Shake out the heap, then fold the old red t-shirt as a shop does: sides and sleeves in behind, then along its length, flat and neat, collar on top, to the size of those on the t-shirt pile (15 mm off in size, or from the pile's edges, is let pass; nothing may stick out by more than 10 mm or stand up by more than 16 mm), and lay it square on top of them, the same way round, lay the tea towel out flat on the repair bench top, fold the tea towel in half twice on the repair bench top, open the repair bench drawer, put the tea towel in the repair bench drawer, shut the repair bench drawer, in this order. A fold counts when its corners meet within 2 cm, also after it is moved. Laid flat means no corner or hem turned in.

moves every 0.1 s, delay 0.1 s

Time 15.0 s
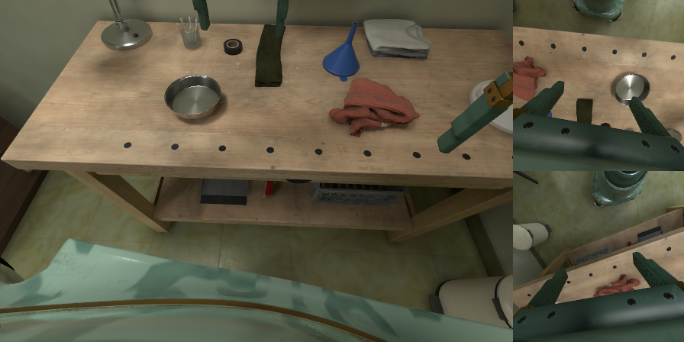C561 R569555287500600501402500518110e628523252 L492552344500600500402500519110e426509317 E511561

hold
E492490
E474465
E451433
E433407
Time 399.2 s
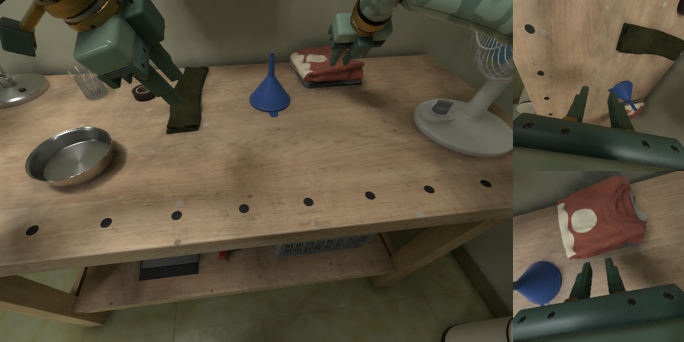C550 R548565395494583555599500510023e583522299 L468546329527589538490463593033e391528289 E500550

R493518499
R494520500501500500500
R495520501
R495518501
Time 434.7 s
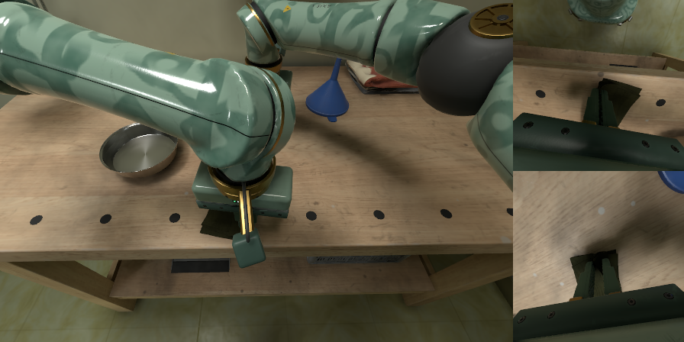C550 R500586360502600507598500481015e550525304 L494583292500600507401499514002e423518301 E500550

hold
R500499499
hold
R500498500
R500497500
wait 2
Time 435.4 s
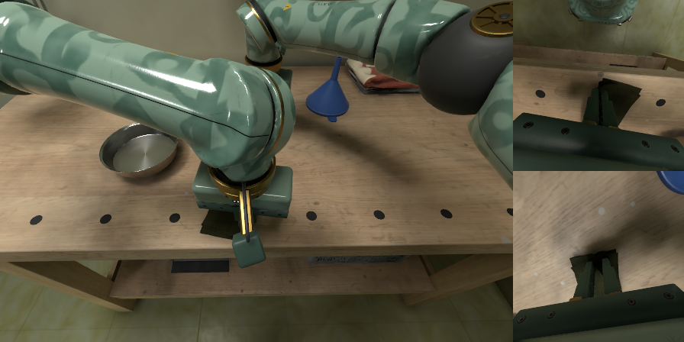C550 R500585360502600507598500481014e550525303 L494583292500600507401499514002e423518301 E500550

hold
R501498499500500500509
R502496499500500500517
R504491499 L500499499
R507484498500500500503 L500498499
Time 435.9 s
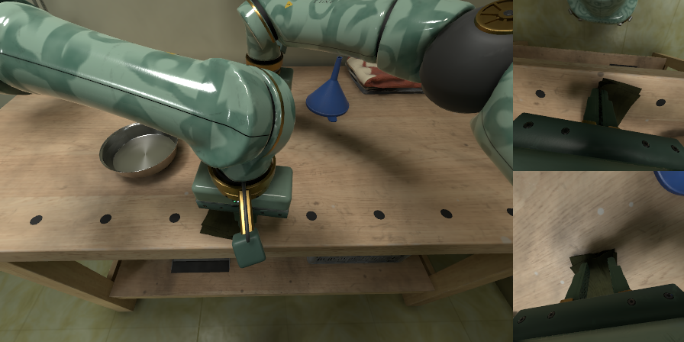C550 R501584359502600507598500481031e550524303 L494583292500600507401499514002e423518301 E500550

R510473496 L500496499
R512466494500500501500 L500493500
R515468492501499503500 L500491500501502501500
R517476490502498505503 L500489500502503501500
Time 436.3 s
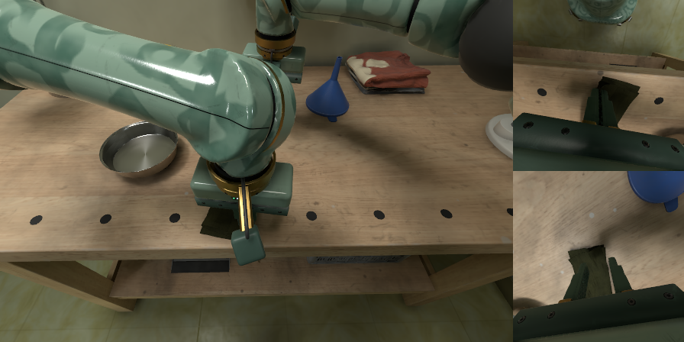C550 R506573358501600508598501481034e555517302 L494581292500600507401499514002e423517301 E500550

R521482488502498508500 L500485502502505502500
R524485486503498509500 L499481504502506503500
R527487484503498510500 L499478505503506503500
R529488483503498510500 L499475506503506503500
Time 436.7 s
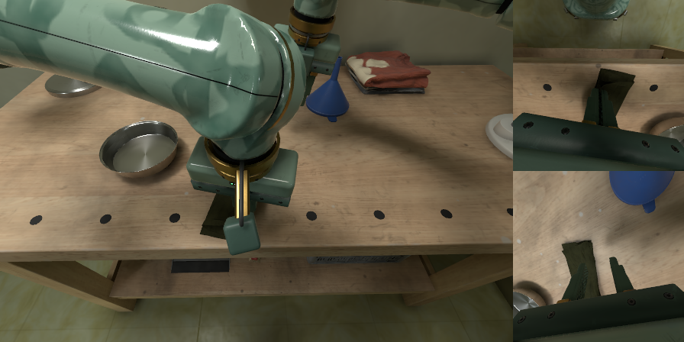C550 R515565353489599512598513485037e574512299 L494574293498599510402496521002e424512299 E500550

R530489482503498510500 L498473507503507503500
R530490481503498510503 L498472508503507503500e500487494
R528490482504498510500 L498472508503506503500
R526491483503498509500 L498472508503506503500
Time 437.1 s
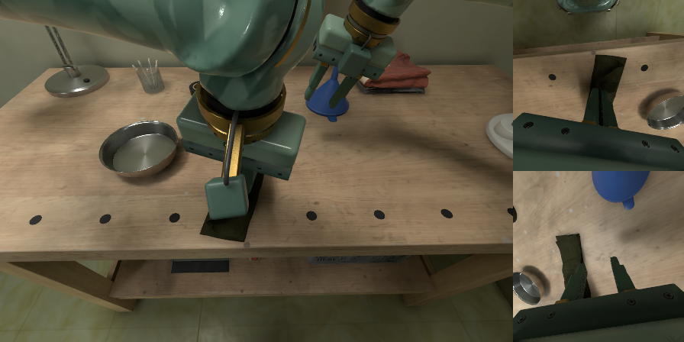C550 R528560345473595517595529489040e597514291 L493562296495599515405491531002e424505296 E500550

R523491483502498508500 L498471509504509504500
R521491484502498507500 L497472510506513506500
R520492485502498506500 L497472511507514506500
R520492485502499506500 L497470511507514506500
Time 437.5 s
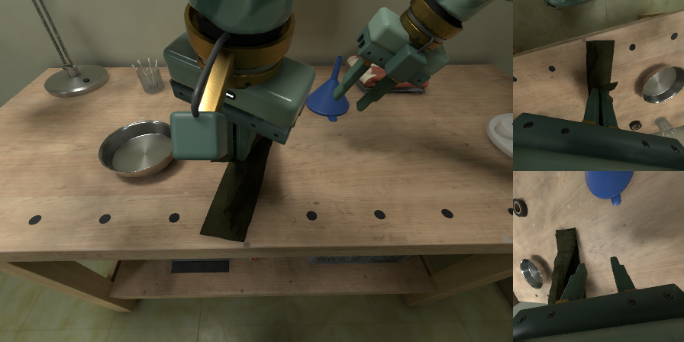C550 R539556338462590520591540493040e612518280 L492550301492597523412482544002e424498293 E500550

R519492485502499505500 L497469512506514507500
R518491485502499505500 L497469512506515507500e501491495
R517492485502498506500 L496468513507515506500e500494496
R516493485502498506500 L496468514507514506500
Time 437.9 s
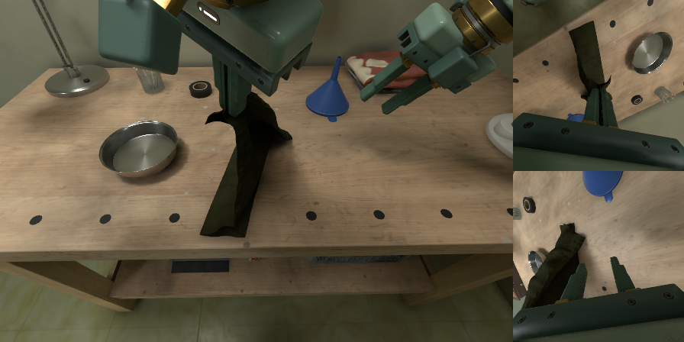C550 R547553332454586523588548496040e621522270 L491537307489593534426470560002e425493290 E500550

R516494486502499506500 L496467515507514506500
R514494487502499505500 L496466515507514506500
R511495488501499504500 L497472512506511505500
R507496491501499503500 L498480508504508504500e499492494
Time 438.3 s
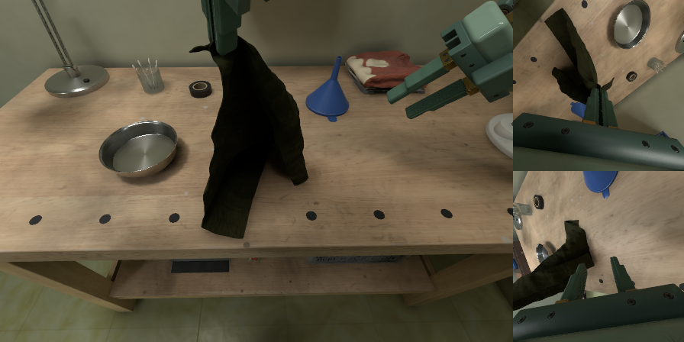C550 R554550326447581525583555500040e628525260 L489522313490589545443458570002e424490287 E500550

L499490504e499494495
R501499498 L499496501501501500500e499498498
hold
hold
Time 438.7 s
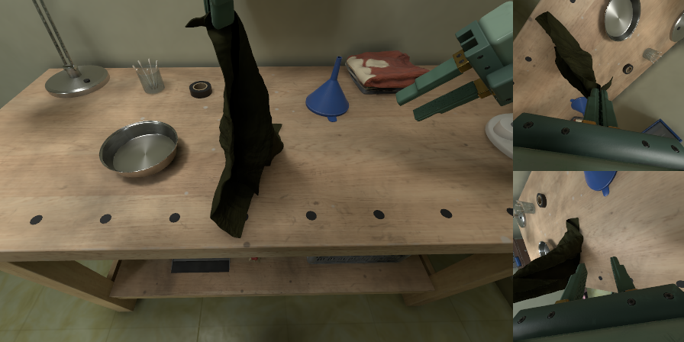C550 R555550325445580525582557501040e630527257 L489519315490587548448455572002e424488286 E500550

hold
hold
hold
hold
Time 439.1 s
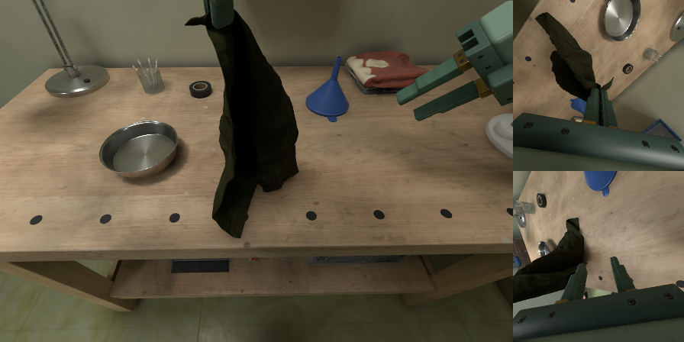C550 R555550325445580525582557501040e630527257 L489519315490587548447455572002e424488286 E500550

hold
hold
hold
hold
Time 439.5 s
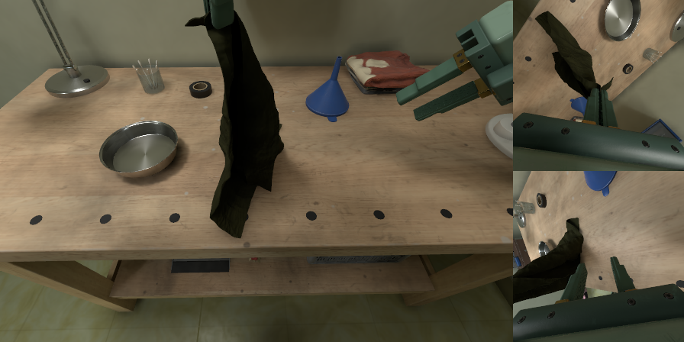C550 R555550325445580525582557501040e630527257 L489519315490587548447455572002e424488286 E500550

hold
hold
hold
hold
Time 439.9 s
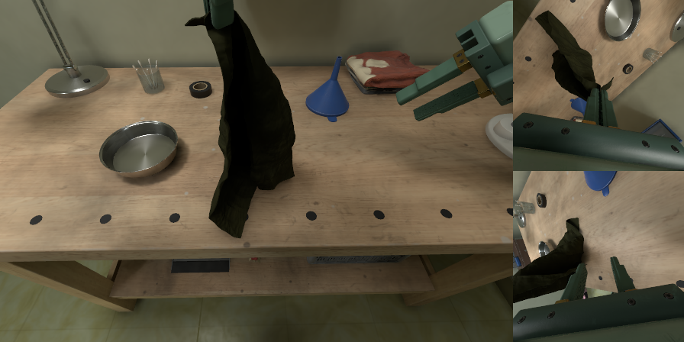C550 R555550325445580525582557501040e630527257 L489519315490587548447455572002e424488286 E500550

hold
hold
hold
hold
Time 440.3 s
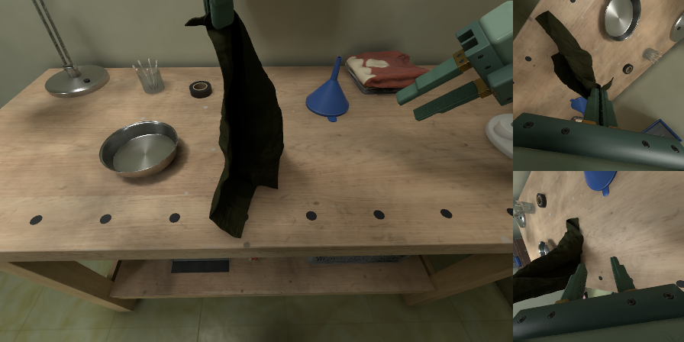C550 R555550325445580525582557501040e630527257 L489519315490587548447455572002e424488286 E500550

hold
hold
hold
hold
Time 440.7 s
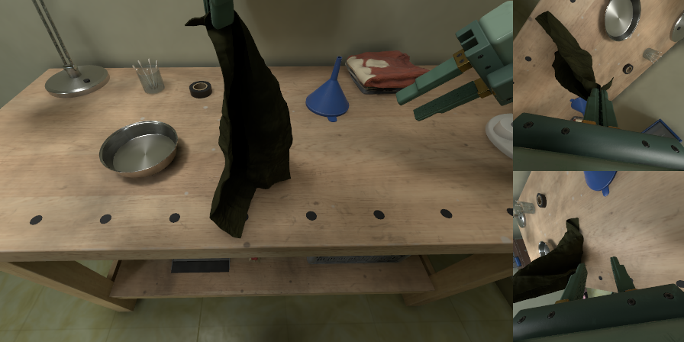C550 R555550325445580525582557501040e630527257 L489519315490587548447455572002e424488286 E500550

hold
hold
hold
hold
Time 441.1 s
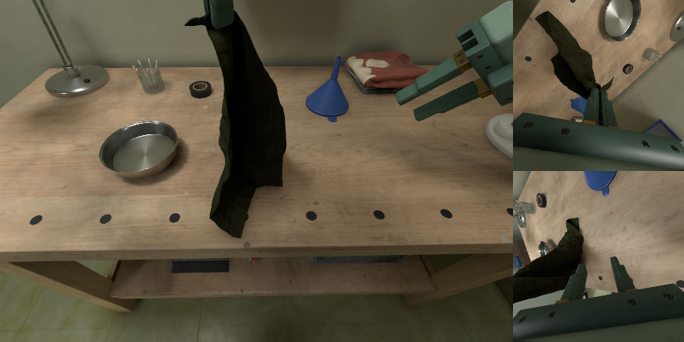C550 R555550325445580525582557501040e630527257 L489519315490587548447455572002e424488286 E500550

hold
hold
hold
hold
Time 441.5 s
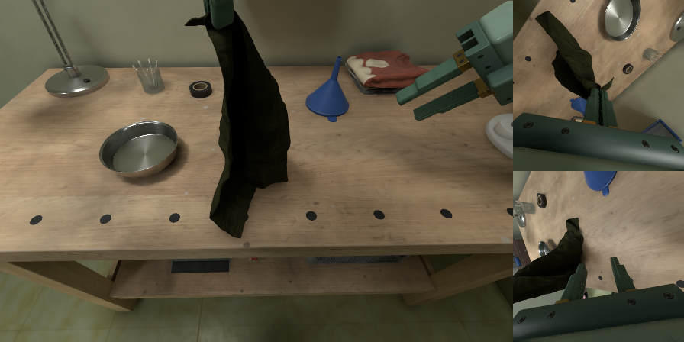C550 R555550325445580525582557501040e630527257 L489519315490587548447455572002e424488286 E500550

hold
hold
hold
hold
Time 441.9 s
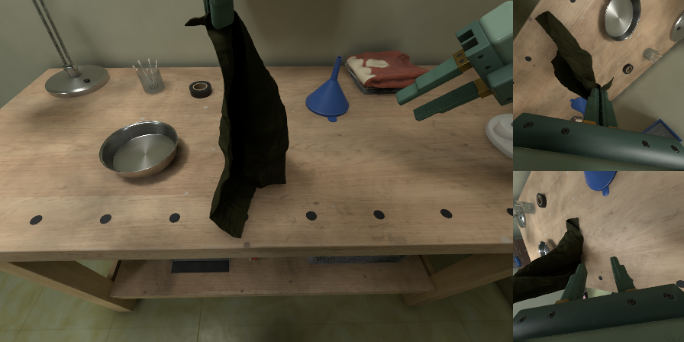C550 R555550325445580525582557501040e630527257 L489519315490587548447455572002e424488286 E500550

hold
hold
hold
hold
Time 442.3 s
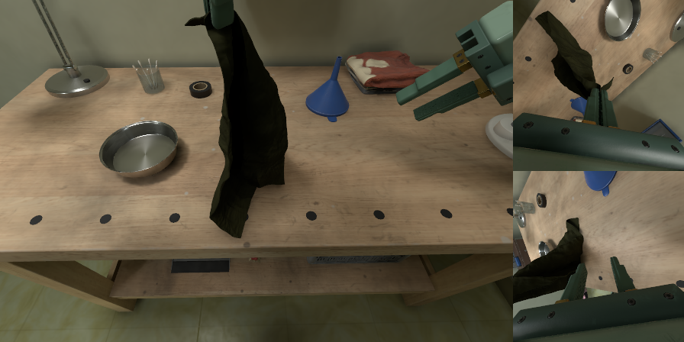C550 R555550325445580525582557501040e630527257 L489519315490587548447455572002e424488286 E500550

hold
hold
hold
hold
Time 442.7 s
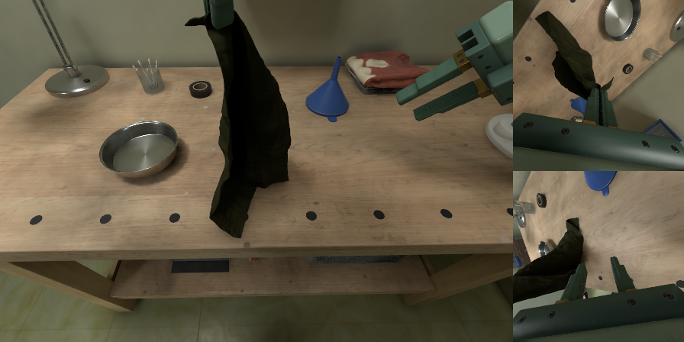C550 R555550325445580525582557501040e630527257 L489519315490587548447455572002e424488286 E500550

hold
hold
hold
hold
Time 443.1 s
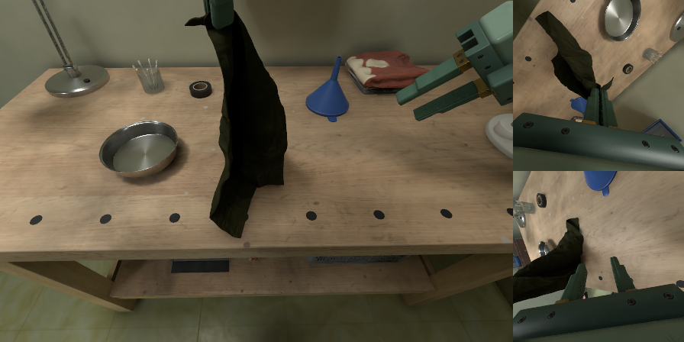C550 R555550325445580525582557501040e630527257 L489519315490587548447455572002e424488286 E500550

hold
R499500499503498501500
R497500498506495501500
R496500497509492502500
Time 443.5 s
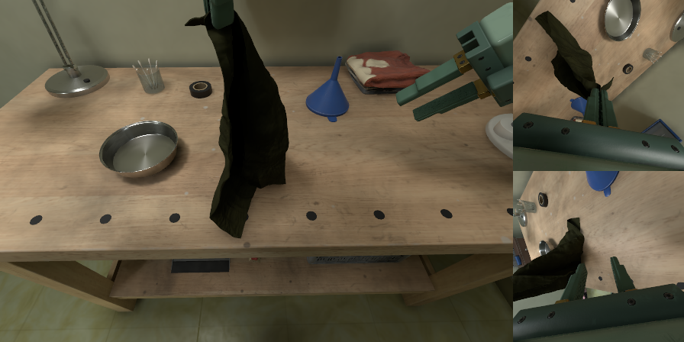C550 R555550324444579526582557504040e630527256 L489519315490587548447455572002e424488286 E500550

R494501496512490502500
R492502496513489502500
R490503495514488502500
R489504495514489502500
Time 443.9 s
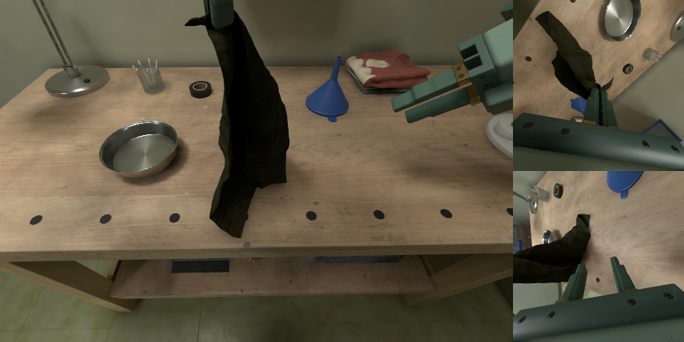C550 R552551323437572530578557527040e631530253 L489519315490587548447455572002e424488286 E500550

R488505494513489502503
R487505494513489503500
R486505494513489503500
R486506494513489502500
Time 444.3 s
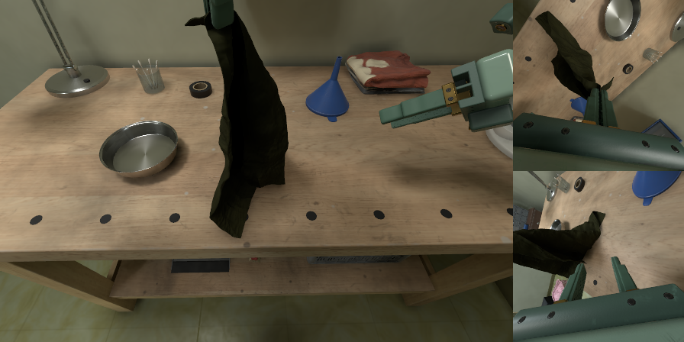C550 R546553321430563533569552550043e633533250 L489519315490587548447455572002e424488286 E500550

R485507493514488502500
R485508493514489502500
R484508493513489502500
R483508492513489502500
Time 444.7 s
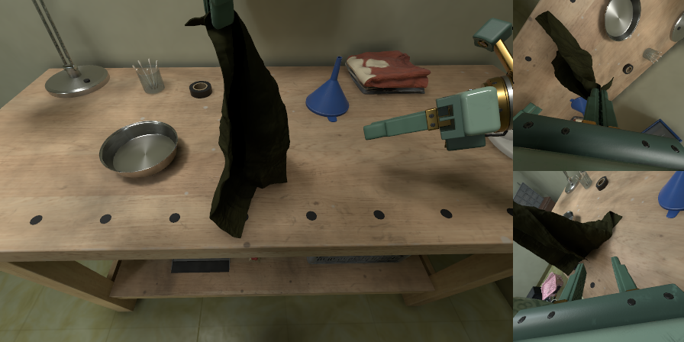C550 R540557318422554532558541571043e633535249 L489519315490587548447455572002e424488286 E500550

R482509492513489503500
R479511492513489503500
R477513491513489502500
R476514491513488502500e496504513
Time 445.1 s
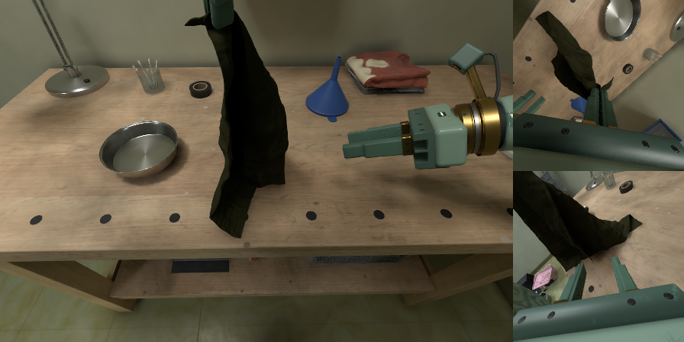C550 R533561315416546529545529585043e633538251 L489519315490587548447455572002e424488286 E500550

R474515490514488502500e495505515
R473516490514489502500e492510518
R473517490512490502500e491515518
R477514492510492502500e491515516
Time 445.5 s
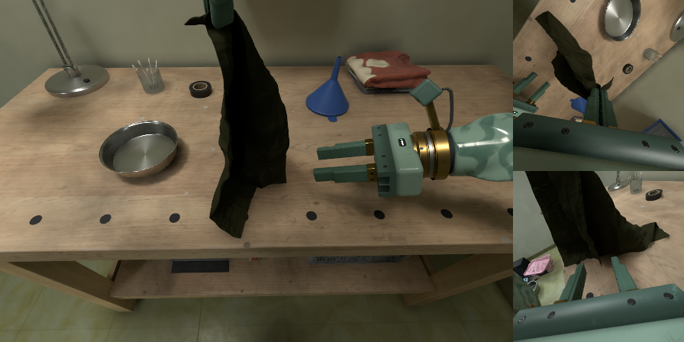C550 R520568311410537521526509596043e630541257 L489518315490587548447455572002e424488285 E500550

R484510494508494501500e493510512
R492505496504496500500
hold
hold
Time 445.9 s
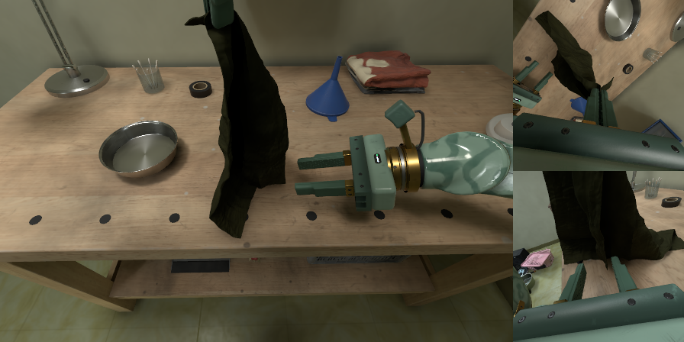C550 R514572309408534517518500598043e627545263 L489518315490587548447455572002e424488285 E500550

hold
R500500500
hold
hold
hold
